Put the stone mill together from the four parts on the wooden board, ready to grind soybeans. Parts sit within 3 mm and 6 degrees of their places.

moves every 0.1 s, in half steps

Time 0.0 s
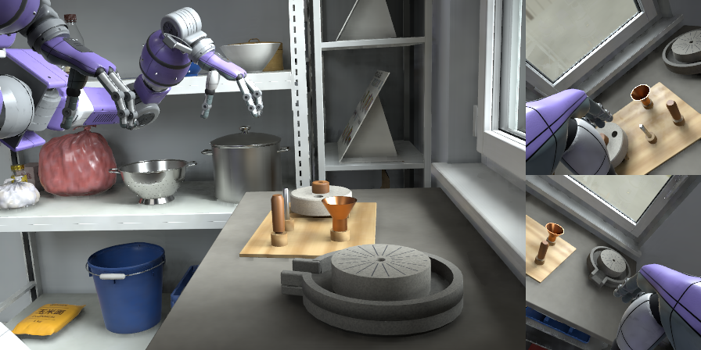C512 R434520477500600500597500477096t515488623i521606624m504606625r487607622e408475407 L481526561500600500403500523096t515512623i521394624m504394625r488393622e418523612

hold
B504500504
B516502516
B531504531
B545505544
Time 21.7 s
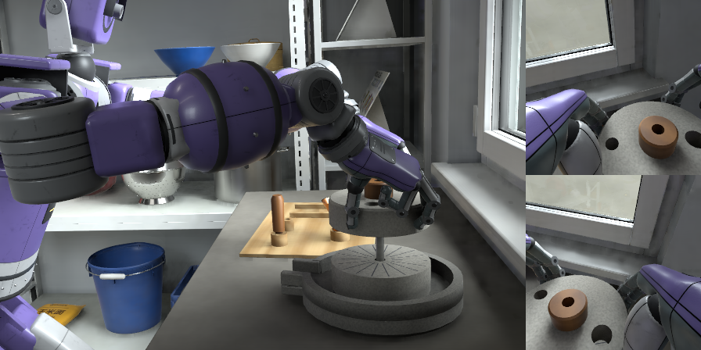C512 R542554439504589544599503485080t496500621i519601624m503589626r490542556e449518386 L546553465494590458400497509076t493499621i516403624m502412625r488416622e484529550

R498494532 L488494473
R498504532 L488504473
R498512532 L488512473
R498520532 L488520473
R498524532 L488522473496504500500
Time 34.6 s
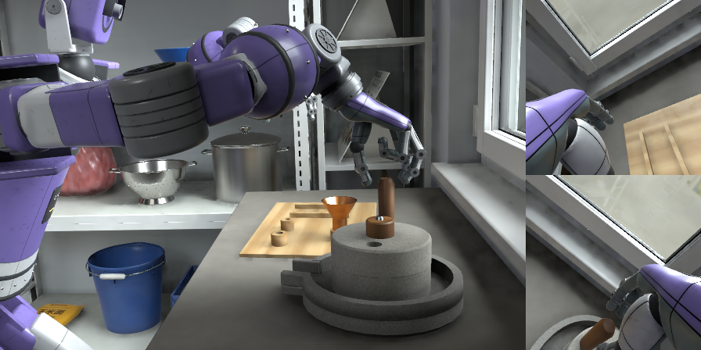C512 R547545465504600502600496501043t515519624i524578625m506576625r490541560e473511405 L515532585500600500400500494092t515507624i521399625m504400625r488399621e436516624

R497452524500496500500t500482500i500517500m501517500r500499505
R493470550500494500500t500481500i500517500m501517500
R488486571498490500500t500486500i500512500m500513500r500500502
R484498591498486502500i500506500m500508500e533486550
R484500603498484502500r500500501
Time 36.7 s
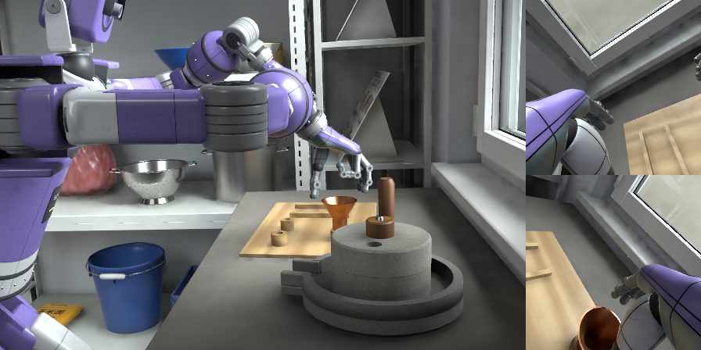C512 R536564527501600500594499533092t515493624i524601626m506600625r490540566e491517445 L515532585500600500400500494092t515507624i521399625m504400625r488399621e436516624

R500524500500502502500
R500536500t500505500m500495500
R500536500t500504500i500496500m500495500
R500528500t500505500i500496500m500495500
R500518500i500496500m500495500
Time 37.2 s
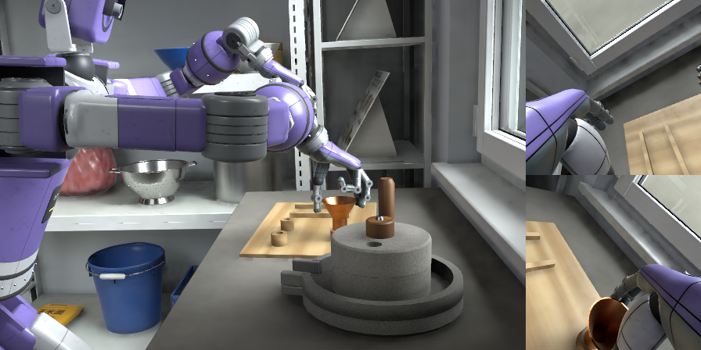C512 R536572527500600500595500532076t515501625i523593626m506592625r490540566e490521446 L515532586500600500400500494092t515507624i521399625m504400625r488399621e436516624

R500508500t500504500i500496500m500495500
Rt500504500i500496500m500495500
Rt500504500i500496500m500495500
Rt500504500i500496500m500495500
Rt500504500i500496500m500495500
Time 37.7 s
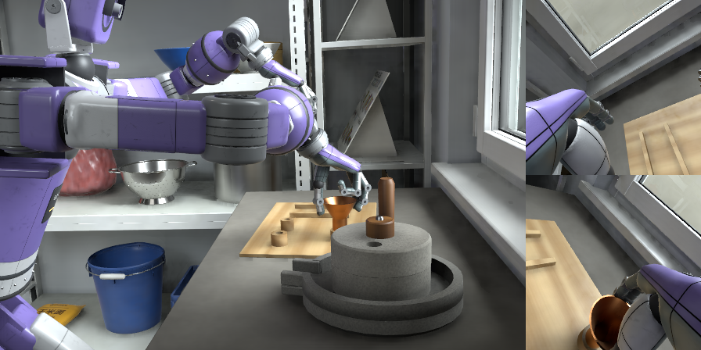C512 R536573527500600500595500532065t515507624i523588626m506585625r490540566e490522446 L515532585500600500400500494092t515507624i521399625m504400625r488399621e436516624

Rt500504500i500496500m500495500
Rt500504500i500496500m500495500
Rt500504500i500496500m500495500
Rt500499500i501500500m500495500
Rt500499500m500499500
Rt500505500i500498500m500498500r500500499
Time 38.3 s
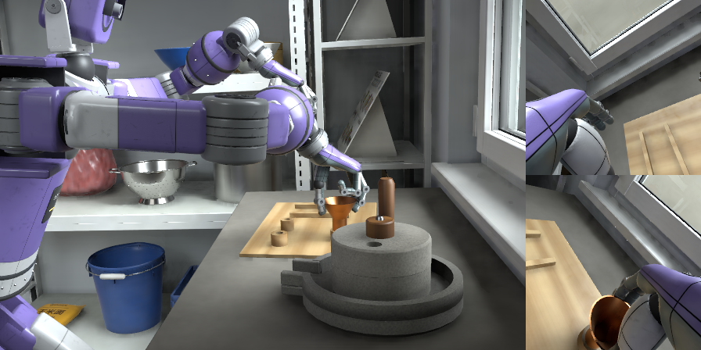C512 R536573527500600500595500532055t515510624i524583626m506578626r490540566e490522446 L515532585500600500400500494092t515507624i521399625m504400625r488399621e436516624

Rt501512499i499495500m500497499r500500497
R500494500t501515498i499493499m500495498
R500484500t500512499m500494498r500500497
R500464498t500511499i500492499m500491498r500500497
R499444492
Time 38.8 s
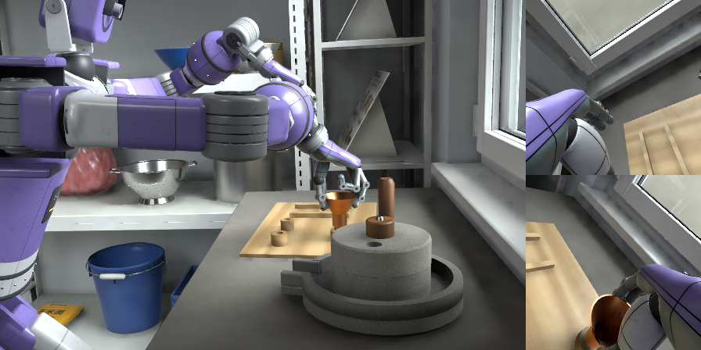C512 R536570526500600500595500532049t515515624i524581625m506577625r490540562e491520445 L515532586500600500400500494092t515507624i521399625m504400625r488399621e436516624

R499430476498504500500r500500497
R501424456498508500500t500511499
R502422434500510500500i499494500m500493498r500501497
R503428420500512502500
R503430412500514502500
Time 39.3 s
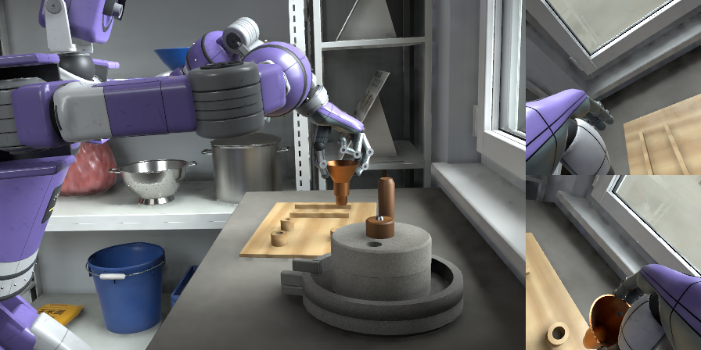C512 R536552515500600500596500527048t515515624i524580625m506576625r490541558e489510435 L515532586500600500400500494092t515507624i521399625m504400625r488399621e436516624

R501434412500512500500r500501498
R501434412500512500500
R501436414500514502500
R502434410498514502500
R502436410498514500500
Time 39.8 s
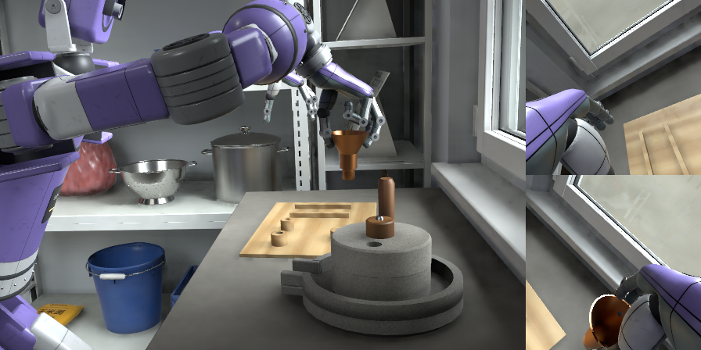C512 R537535492500600500599500514048t515515624i524580625m506576625r490542556e481503419 L515532585500600500400500494092t515507624i521399625m504400625r488399621e436516624

R502442406500514500500
R502454402500514500500
R502478396498516500500
R503500392498516500500
R501526394500516502500
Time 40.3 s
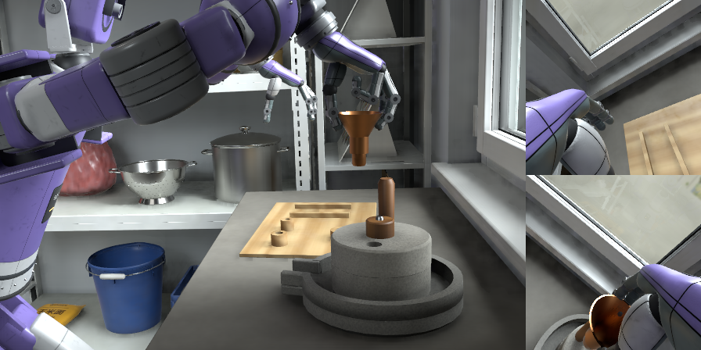C512 R537524463500600500600500500048t515515624i524580625m506576625r490542556e471501404 L515532586500600500400500494092t515507624i521399625m504400625r488399621e436516624

R502546402500516500500e453524447
R501562420500512500500e455528453
R500572434500510500500e460528461
R501568458498506500500
R501556478498504500500
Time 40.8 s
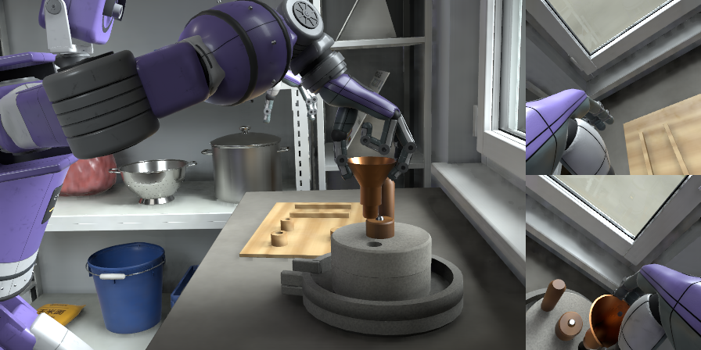C512 R537540442500600500599500489048t515515624i524580625m506576625r490542556e460509393 L515532585500600500400500494092t515507624i521399625m504400625r488399621e436517624

R500536494
R500518498
hold
hold
hold
R500502500502500498500
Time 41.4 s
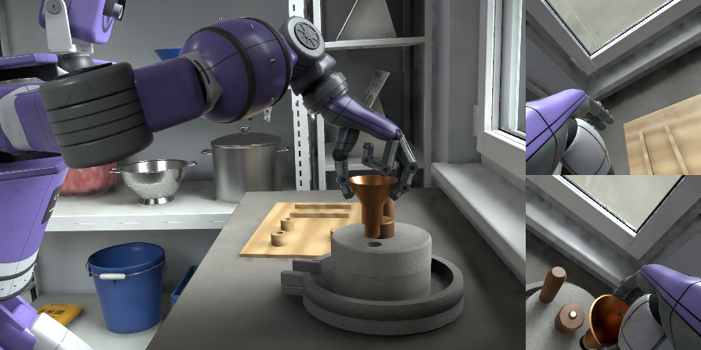C512 R538545442500600499599500488048t515515624i524580625m506576625r490542556e460510393 L515532585500600500400500494092t515507624i521399625m504400625r488399621e436516624

R498506500502500494500
R498510498502500494500
R500510498
R500512500
R500512500
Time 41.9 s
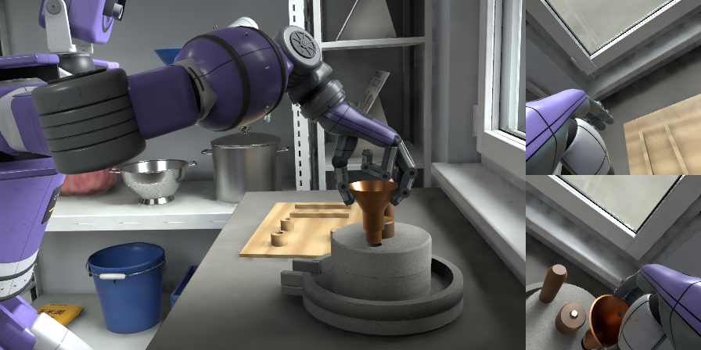C512 R538548441503600501599497488048t515515624i524580625m506576625r490542556e458512391 L515532585500600500400500494092t515507624i521399625m504400625r488399621e436516624

R500512500
R500510500
R500510500
R500510500
R500512500
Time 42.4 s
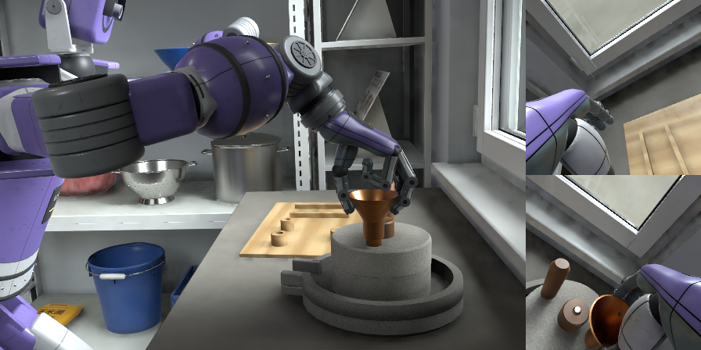C512 R538550441503600501599497488048t515515624i524580625m506576625r490542556e458513391 L515532585500600500400500494092t515507624i521399625m504400625r488399621e436516624

R500512500
R500510500
R500506500
hold
hold
R500500500t501509500i500495500m499494499r500501500
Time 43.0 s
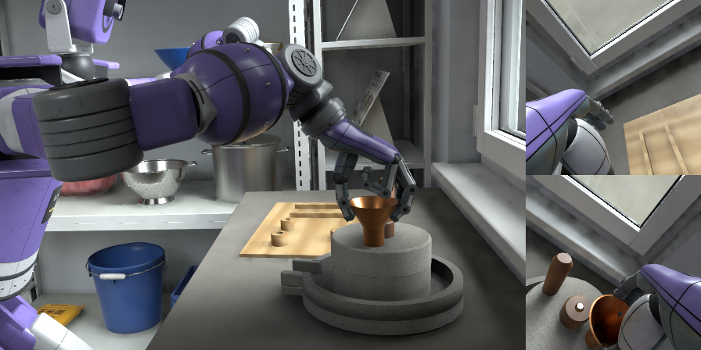C512 R538553441503600501599497488048t515515624i524580625m506576625r490542556e458514391 L515532585500600500400500494092t515507624i521399625m504400625r488399621e436516624

R500504500t500503500i500498500m500498500
Rt500499500i500501500m500501500r500499500
Rr500499500
Rt500499500i500502500m500502500
Rt500498500i500502500m500502500
Rt500495500i500505500m500506500r500500501
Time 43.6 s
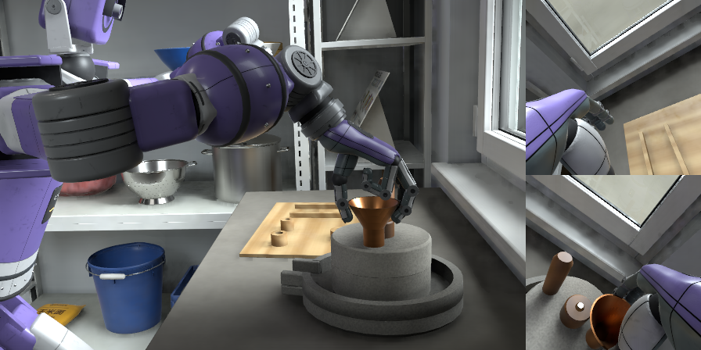C512 R538553441503600501599497488055t515511624i524584625m506579625r490542556e458514391 L515532585500600500400500494092t515507624i521399625m504400625r488399621e436517624

Rt500488500i500510500m500513500r500499505
Rt500485500i500514500m500517500r500499505
R500498500t500486500i500513500m500516499r500499506
R500494500i499507500m500510499r500499505
R500488500m500504500r500499504
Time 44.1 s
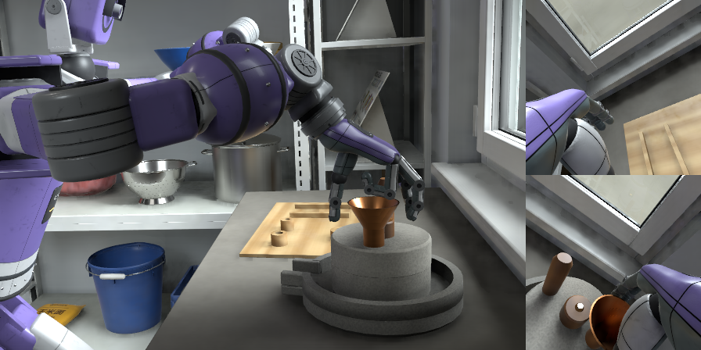C512 R538553441503600501599497488091t514494624i524600625m506599625r490540563e458514391 L515532585500600500400500494092t515507624i521399625m504400625r488399621e436517624

R498472500r500500503
R496454498
R487436491
R473432482
R454430469
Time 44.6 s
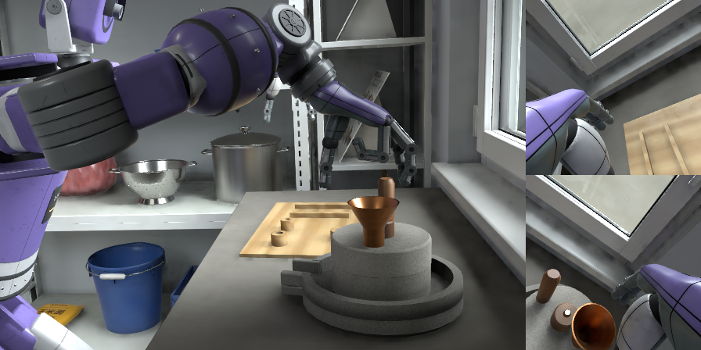C512 R533538439503600501599497488092t514493624i523600625m506600625r490540566e456510390 L515532586500600500400500494092t515507624i521399625m504400625r488399621e436516624

R438438460
R429452453
R423466449
R421482447
R423496449
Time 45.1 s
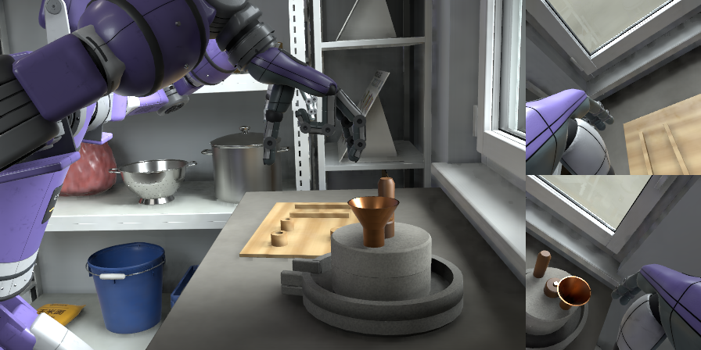C512 R514529426504600501599496488092t514493624i523600625m506600625r490540566e438509381 L515532586500600500400500494092t515507624i521399625m504400625r488399621e436517624

R433500456
R450500467
R469500480
R487500491
R496500496
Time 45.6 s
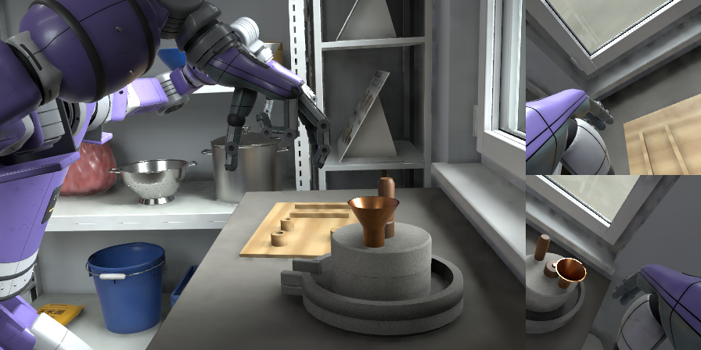C512 R504529420503600501599497488092t514493624i523600625m506600625r490540566e424511378 L515532586500600500400500494092t515507624i521399625m504400625r488399621e436517624

hold
hold
hold
hold
hold
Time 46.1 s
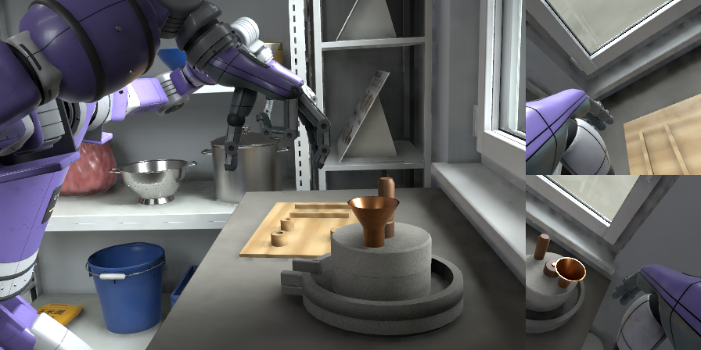C512 R504529419503600501599497488092t514493624i523600625m506600625r490540566e424511378 L515532585500600500400500494092t515507624i521399625m504400625r488399621e436516624

hold
hold
hold
hold
hold
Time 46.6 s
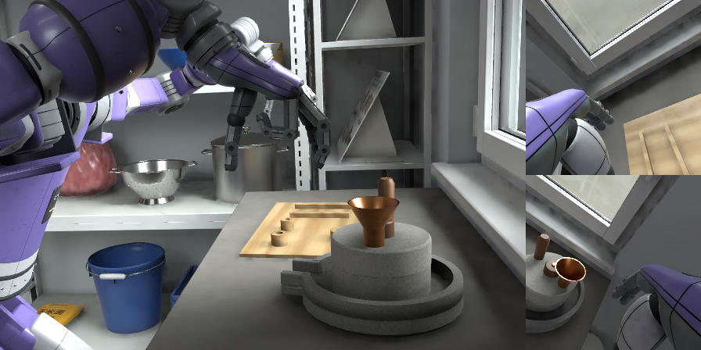C512 R504529419503600501599497488092t514493624i523600625m506600625r490540566e424511378 L515532585500600500400500494092t515507624i521399625m504400625r488399621e436516624

done
